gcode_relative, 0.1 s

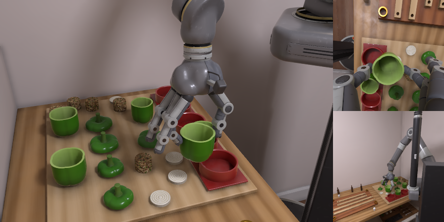R 264 412 142, -8 12 -99, 71 70 3, 73, tips 0 -51 175, 30 103 172, 0 46 176, -30 103 172. Base. Camera 62 1021 569, 36 -79 -50, -91 -41 -1

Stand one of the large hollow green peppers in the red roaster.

G91 G1 X-12.9 Y-11.7 Z-4.4 A0.0 B0.0 C0.0 S59.0
